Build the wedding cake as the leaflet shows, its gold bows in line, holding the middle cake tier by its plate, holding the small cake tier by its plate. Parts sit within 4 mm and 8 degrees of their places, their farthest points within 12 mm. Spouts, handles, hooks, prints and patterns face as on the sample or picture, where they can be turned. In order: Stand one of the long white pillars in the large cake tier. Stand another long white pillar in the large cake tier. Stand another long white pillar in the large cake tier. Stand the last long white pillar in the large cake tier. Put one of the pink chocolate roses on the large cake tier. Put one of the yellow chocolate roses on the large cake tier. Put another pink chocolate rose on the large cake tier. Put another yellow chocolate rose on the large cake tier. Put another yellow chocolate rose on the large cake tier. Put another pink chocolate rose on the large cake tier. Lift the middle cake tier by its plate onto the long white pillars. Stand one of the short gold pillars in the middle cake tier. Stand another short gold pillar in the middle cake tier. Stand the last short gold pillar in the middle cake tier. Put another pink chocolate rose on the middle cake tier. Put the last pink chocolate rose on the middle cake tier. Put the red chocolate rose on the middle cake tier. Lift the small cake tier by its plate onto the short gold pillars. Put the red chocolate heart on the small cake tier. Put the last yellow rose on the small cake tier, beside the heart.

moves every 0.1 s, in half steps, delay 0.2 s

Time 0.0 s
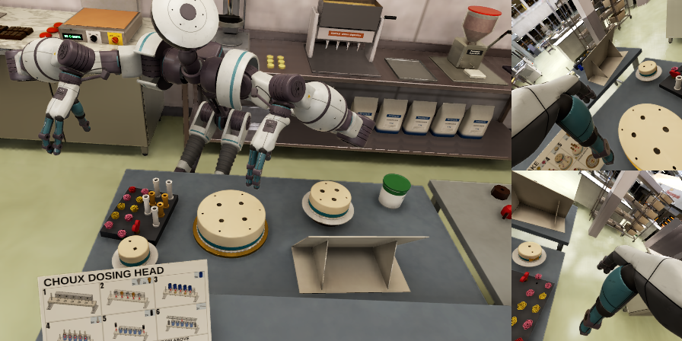C538 R367673508501600500465501406119t521486652i530630654m506630655e291657602 L516673486500600500535500594119t521513652i530370654m506370654e608679562

hold
R500496500 L500496500
R500488500e505510493 L500488500e501488501
R501476501e508512488 L501478501e501476504
R501468501e509502489 L501468501e503464506
R499460501e509490492 L501460501e504452507
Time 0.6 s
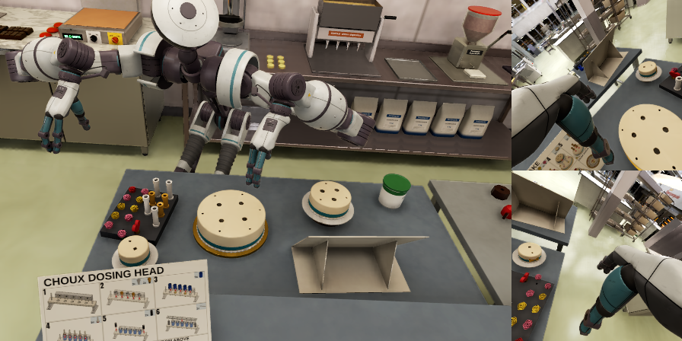C538 R367670508501600500465500406119t521486652i530630654m506630655e292657601 L516671486500600500535500594119t521513652i530370654m506370654e608677562

R500450500e512480492 L500450500e504440507
R500444500499500501500e512476489 L499444501499500501500e507432507
R500450500e510478491 L500450500e507440507
R500460500e509480495 L500460500e503452506
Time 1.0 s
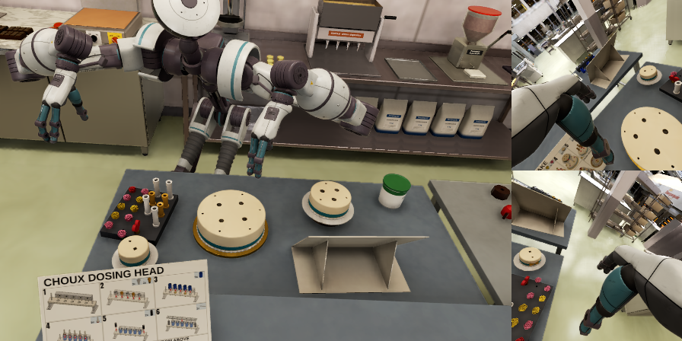C538 R367661508501600500465500406119t521486652i530630654m506630655e294656599 L517662486500600500535500594119t521513652i530370654m506370654e609667564

R500460500e509474495 L499458499e503450506
R501460499e507470496 L500458500e503450506
R500462500e506472497 L500462500e503454506
R500462500e506474497 L500464500e501456504
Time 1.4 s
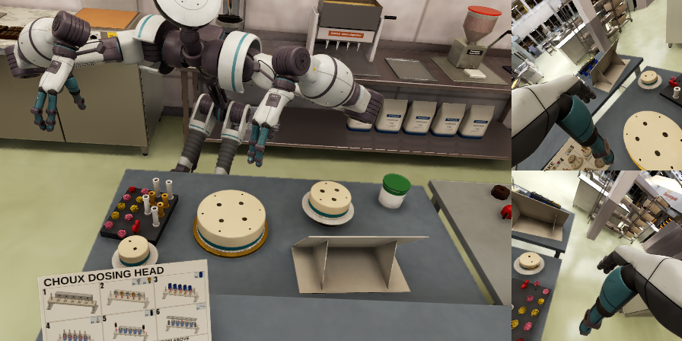C538 R367651508500600500465500406119t521486652i530630654m506630655e296650598 L516652486499600500535500594119t521513652i530370654m506370654e610654565

R500462500e507472499 L500462500e503454506
R500458500e507470499 L500458500e503450506
R500452500e509466498 L500452500e504442507
R500452500e509464498 L500450500e504440507
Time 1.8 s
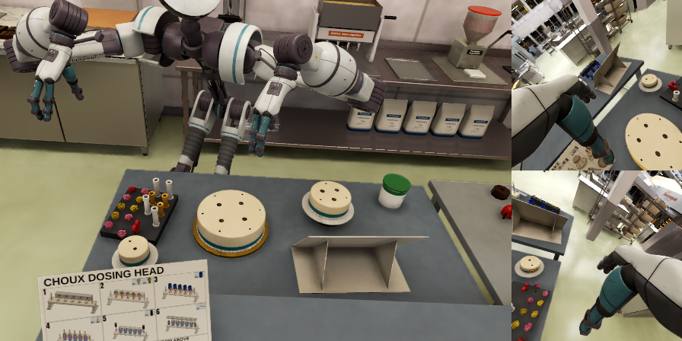C538 R367642508500600500465500406119t521486652i530630654m506630655e297644597 L516644486499600500535500594119t521513652i530370654m506370654e611644567

R501454501e507464499 L501454501e505442509
R500460500e506468500 L500460500e504448510
R500462500e507470502 L500460500e504448510
R500458500e507468502 L500456500e505440512
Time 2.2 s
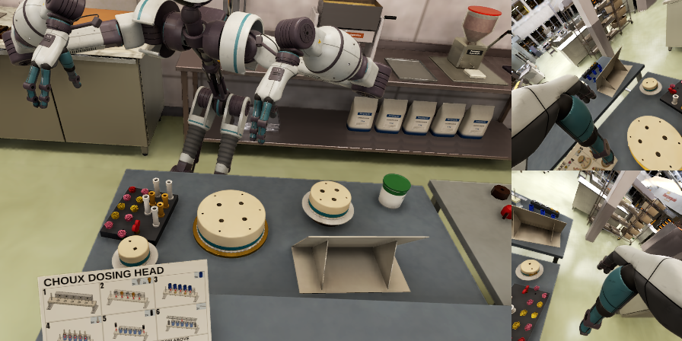C538 R367632509500600499465500406119t521486652i530630654m506630655e299637597 L517633486499600500535500594119t521514652i530370654m506370654e612631568

R500456500e508466500 L500456500e505434514
R500462500e508470503 L500462500e505438514
R500460500e511468503 L500460500e506428519
R500460500e511468506 L499460499e507414523
